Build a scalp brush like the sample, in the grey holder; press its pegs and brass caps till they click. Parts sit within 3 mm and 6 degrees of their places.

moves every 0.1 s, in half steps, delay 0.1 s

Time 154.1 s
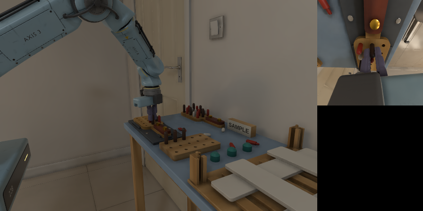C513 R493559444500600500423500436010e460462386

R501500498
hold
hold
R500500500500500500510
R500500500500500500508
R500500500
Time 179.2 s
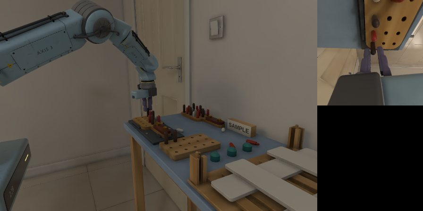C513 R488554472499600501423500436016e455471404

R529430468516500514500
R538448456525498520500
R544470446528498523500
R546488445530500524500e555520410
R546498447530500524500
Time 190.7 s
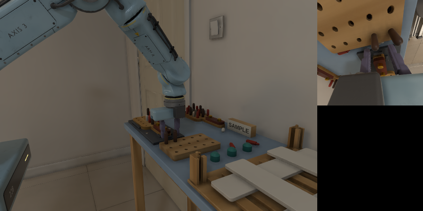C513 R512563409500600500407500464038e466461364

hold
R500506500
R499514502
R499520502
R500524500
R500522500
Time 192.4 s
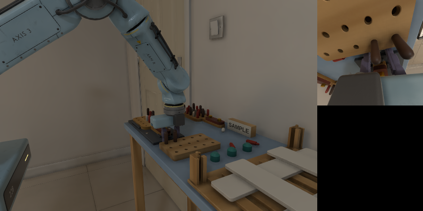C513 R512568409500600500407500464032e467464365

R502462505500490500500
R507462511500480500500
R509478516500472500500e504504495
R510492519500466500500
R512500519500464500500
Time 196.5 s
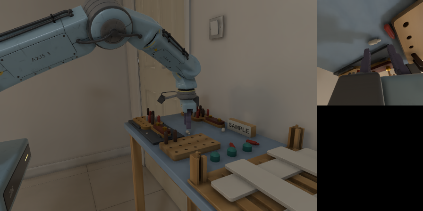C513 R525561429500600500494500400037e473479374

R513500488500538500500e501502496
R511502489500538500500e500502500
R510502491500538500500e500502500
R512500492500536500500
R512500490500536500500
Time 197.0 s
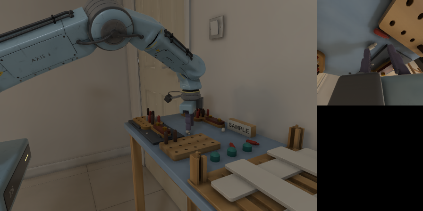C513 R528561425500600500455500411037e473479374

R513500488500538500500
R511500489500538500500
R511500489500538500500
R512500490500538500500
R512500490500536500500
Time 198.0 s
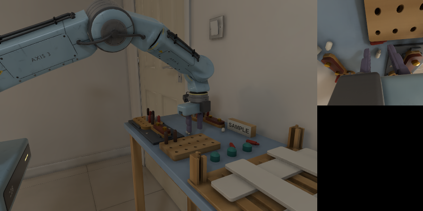C513 R533564421500600500415500448037e474481375

hold
hold
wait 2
R500500500500500500508
hold
hold
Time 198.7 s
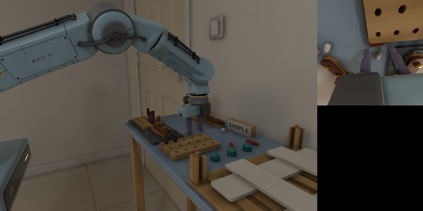C513 R533564421500600500415500448045e474481375

hold
R499504502
R499510502
R499516502e507514498
R500518500
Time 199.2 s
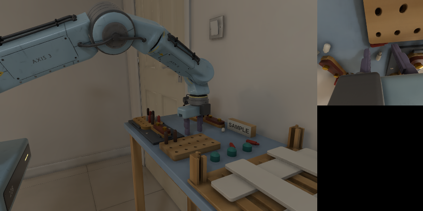C513 R533566421500600500415500448045e474483375

R501516498
R499512497
R498508499
hold
R500500500
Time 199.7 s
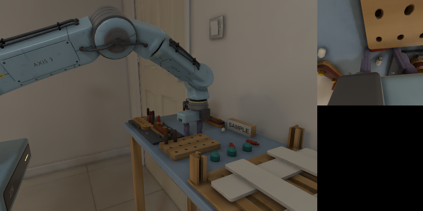C513 R533569421500600500415500448045e475484375

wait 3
R500500500498500499460
R500500500498500499460
R500500500500500500460
R500500500502500501490
R500500500500500500490
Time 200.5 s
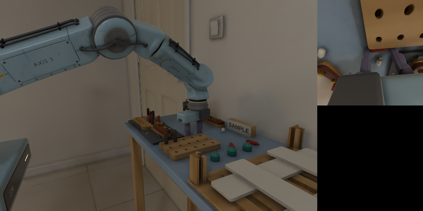C513 R533569421500600500415500448040e475484375

R500500500500500500490
R500492500
R500476500
R497454503500494500500
R492432510500484500500
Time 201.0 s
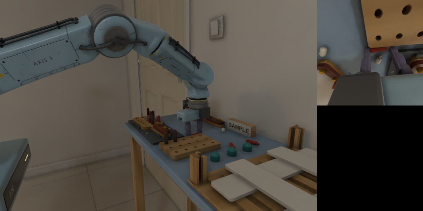C513 R533564421500600500415500447040e474481374

R488422515500474500500
R487424519500468500500
R486444520499464502500
R483468523499462502500e494490504
R483490523500462500500
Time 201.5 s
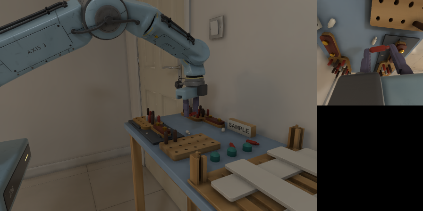C513 R529547426500600500436500423040e470473375

R486498520500462500500
R485500522500462500500
R483502522500462500500
R483500522500462500500
R483500522500462500500
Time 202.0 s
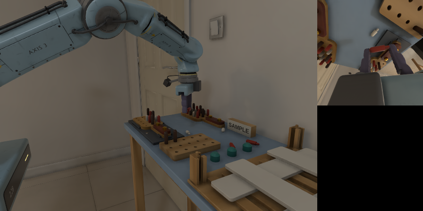C513 R525547432500600500467500405040e469472377

R483500522500462500500
R483500522500462500500
R485500522500462500500
R485504522500462500500e502506505
R484518520500462500500e505512504
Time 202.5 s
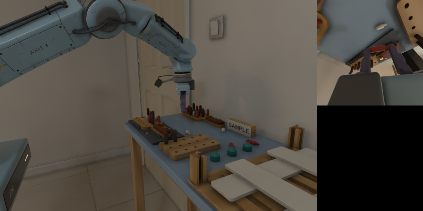C513 R521547437500600500500500400040e468472380

R484540520500464500500e508522507
R485558522500464500500
R485570522500462500500
R487570517500468500500
R491558512500480500500
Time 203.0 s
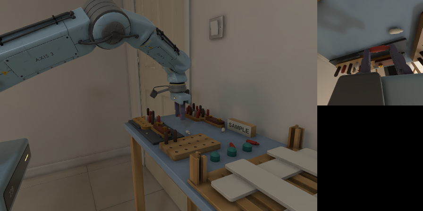C513 R517561443500600500535500406040e471481383

R493540506500490500500
R497526503500496500500
R500512500
hold
R501502498
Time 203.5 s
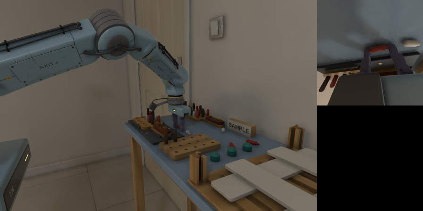C513 R516569444500600500542500409040e472485384

hold
R500500500
R500500500500500500510
R500500500500500500505
hold
hold
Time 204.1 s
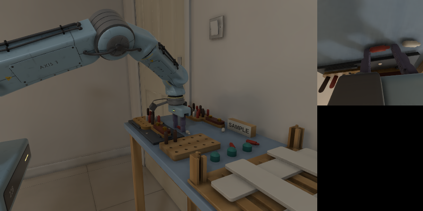C513 R516569444500600500542500409045e472485384

R500494500
R499484502
R499476502
R499474502
R500480500
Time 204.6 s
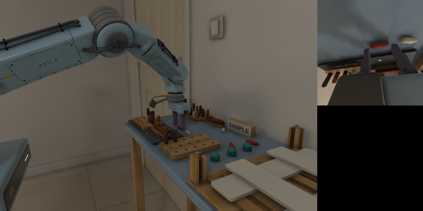C513 R515564444500600500542500409045e471482384

R500494500
hold
R500504500
hold
hold
hold
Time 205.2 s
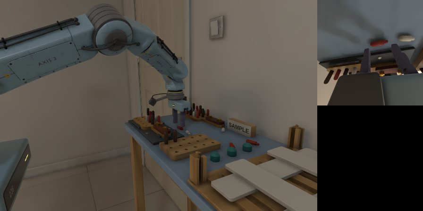C513 R515564444500600500542500409045e471482384

R502486501500498500473
R507474498501496498500
R520470492503490493500e502488484
R535474487506482489500
R549484482509474486500
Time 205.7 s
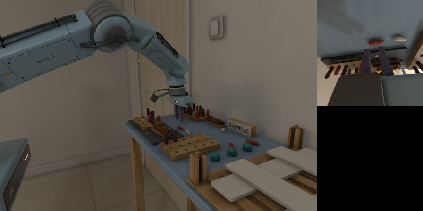C513 R520558443504600502549500413018e471479381

R556494480511470483500
R559500479513470483500
R559500479513470483500
R556500480514468484500
R556500482516468485500
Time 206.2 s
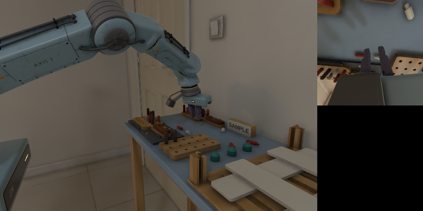C513 R535558438517597517572500431018e475483371

R558498481516470487500
R556498480518470487500
R556500482519468488500
R554502482519470490500
R546512485515474493500
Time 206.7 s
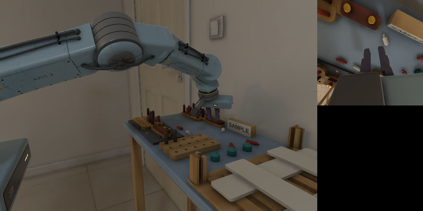C513 R551557433519590539589500455018e480494361

R537522486513478494500
R522528491508486495500
R510526495505494498500
R502512501
hold
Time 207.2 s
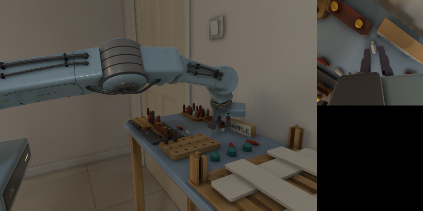C513 R557563431517586547594500465018e482504360

hold
hold
hold
R500508500
R500514500498500499500
R500518500
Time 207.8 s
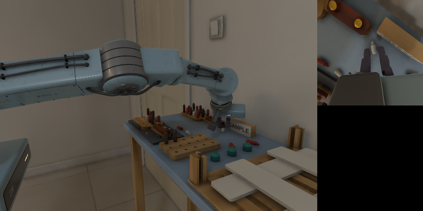C513 R557564431518587547594500465018e482505361

R500518500
R501516498
R503510499
hold
hold
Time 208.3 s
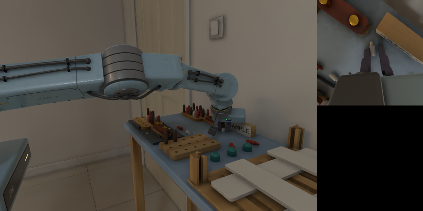C513 R557568430518587547594500465018e482507361

hold
hold
R500500500500500500482
hold
hold
hold
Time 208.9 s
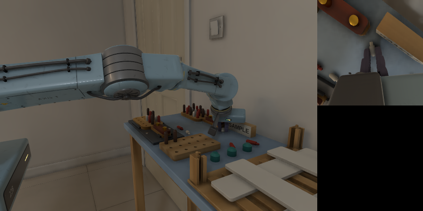C513 R557568430518587547594500465011e482507361

hold
hold
R500498500
R498486499
R496468500497498501500
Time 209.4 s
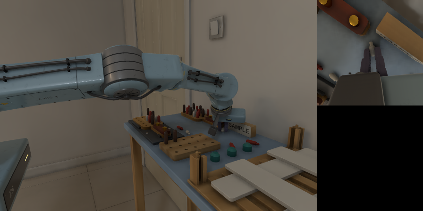C513 R557566430518587547594500465010e482506361

R485444505492494504500e495466509
R472426513485488505500e490452520
R458424516478482507500
R451434518474476507500
R446460518470474506500
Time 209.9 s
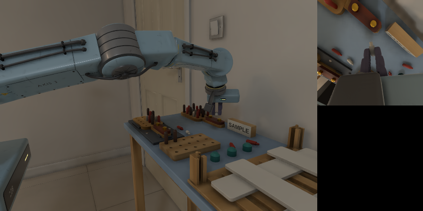C513 R548549434508594534598500479010e479493368

R447484516470476506500
R449498517471476504500
R451500518471476502500
R448500519470476501500
R451500518470476500500
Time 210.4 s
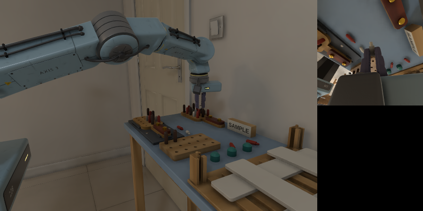C513 R534547438500600507600499502010e474486380

R451500518471476498500
R451500518471476498500
R451500518472476496500
R451500518470476493500
R453498519470476493500
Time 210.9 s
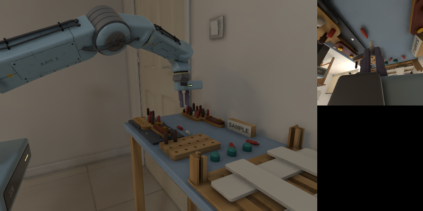C513 R520547443506598480597499525010e467480391

R454498519471476491500e473484539
R453498519472474490500
R453498519472476490500
R454496521473476488500
R456496522475476486500
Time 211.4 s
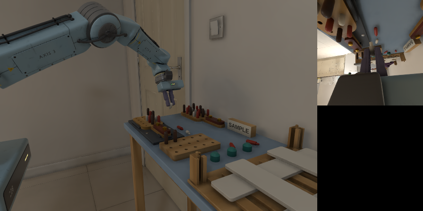C513 R506546449525587457587500549010e458475402

R456496520476476485500
R456498522476476485500
R454498521477476483500
R456496522477476481500
R455494524477476481500
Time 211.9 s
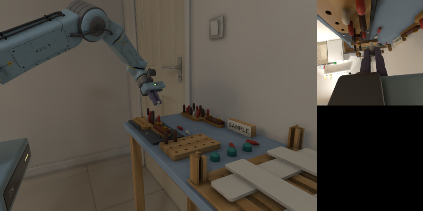C513 R494545455549570448573500568010e447470413

R455498524478476479500e459496536
R457502523480476480500
R460512521484478481500
R468534518487484484500
R479554511491490490500
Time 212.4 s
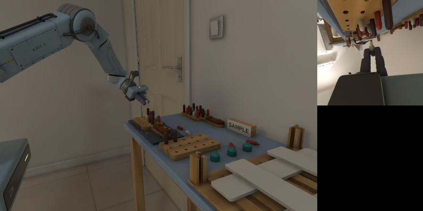C513 R484549460569552449559500580010e436471423

R492550505496494494500
R497532501
R500516500
R500508500
hold
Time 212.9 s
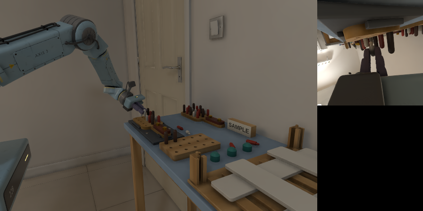C513 R483557461571549450557500582010e436477426

hold
hold
R500506500
R498514499499500502500
R498516499
R500514500
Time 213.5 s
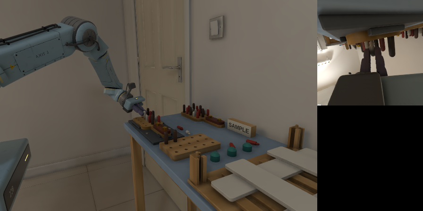C513 R482559460571550450557501582010e436478427

R501514498502500501500
R501518498501500503500
R499524497500500506500
R500526496
R500520496
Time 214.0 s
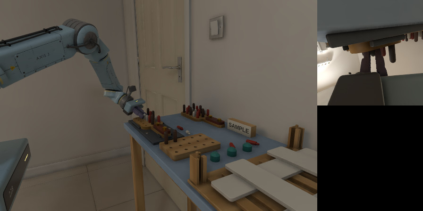C513 R482562460571551451557500582011e437480427

R500516496
R499510497499502502500e507508498
R500504500500502500500e504506500
Re503502499
hold
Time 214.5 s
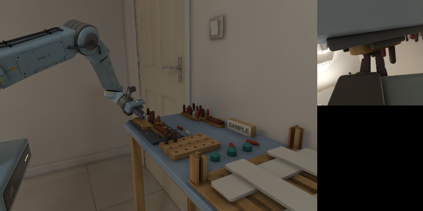C513 R482562460571550450558500582010e437480427

hold
hold
R500500500500500500500
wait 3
R500500500500500500510
R500500500500500500508
hold
hold
R500496500
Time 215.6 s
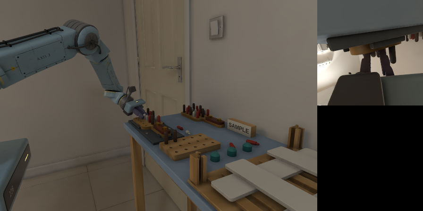C513 R482562460570550450558500582019e437480427

R500486500
R501470498
R504448495499502502500
R514436490501506503500
R531450480504514506500
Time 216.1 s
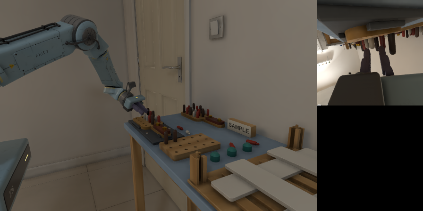C513 R484551459569551449559500581019e436473424

R550468468507522509500
R563486462509528510500e544508467
R569498457509530510500
R571506458511530511500
R569510457512530509500
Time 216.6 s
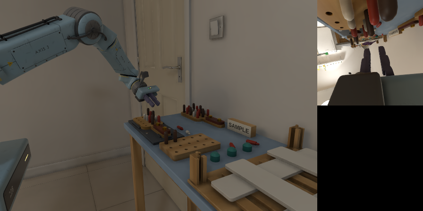C513 R500548449550562439577501563019e447475416

R569526457512530507500
R565544462512528507500
R554556469511524506500
R541558477507518503500
R519542488504508501500
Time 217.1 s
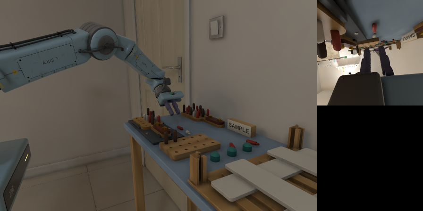C513 R516559440530570435591500542019e457490413

R505524498502502501500
R502510501
hold
hold
hold
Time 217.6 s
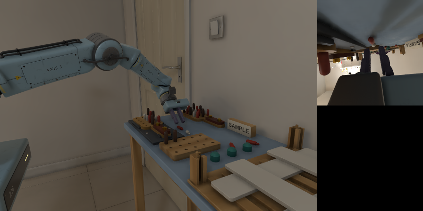C513 R517563439529571436591500541019e458493413

hold
R497508501
R497516501
R500520500e508516496
R502518501
R503514499
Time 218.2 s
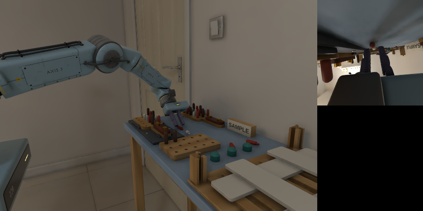C513 R517567440529571436591500541019e459496412

R502510501
R502504501
hold
hold
hold
R500500500500500500482
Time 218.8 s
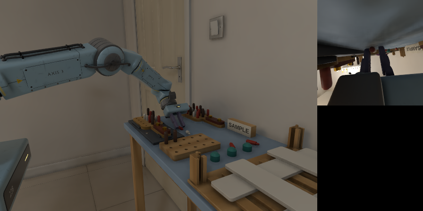C513 R517568440529571436591500542019e459497413

hold
hold
hold
hold
hold
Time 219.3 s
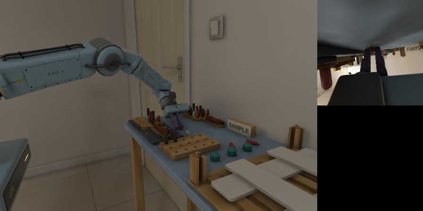C513 R517568440529571436591500542010e459497413

R500492500
R500480500
R495460502506500502500
R487438506513500505500
R480424508521500508500
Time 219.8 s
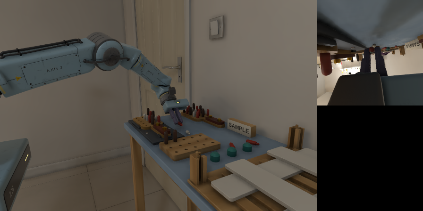C513 R516559440528574439591500542010e459489410

R472428511527500512500
R467444513532500516500
R467466515534500517500e516452440
R467488515532500516500
R467500513532500516500
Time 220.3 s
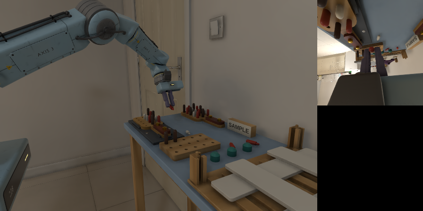C513 R507546445516593466591500542010e461472396

R467502515535500515500
R467502515535502515500
R467502515534502517500
R467502515534500517500
R467502515533500514500
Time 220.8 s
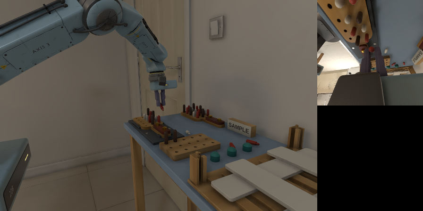C513 R498546448503600495591500542010e466469380

R467502515533500514500e525514439
R468502516534500517500
R469500514534500517500
R467500515534500517500
R467500515535500515500
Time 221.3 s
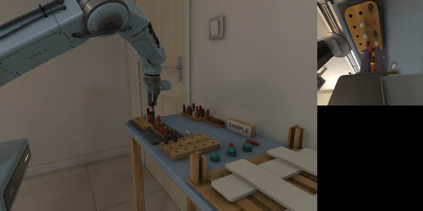C513 R489546453488596526591500542010e472473365

R467500515535500515500
R467498515532500516500
R467500515532500516500
R467504513533500514500
R470518512531500514500
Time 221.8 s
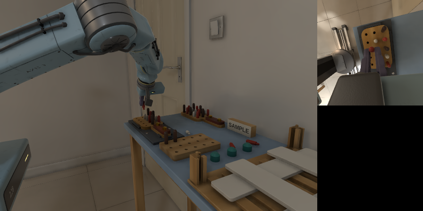C513 R480546457475580554591500542010e478485351

R477538511526500512500e521576472
R482544508516500508500e517570483
R492536504507500505500e509542493
R498522499
R500510500
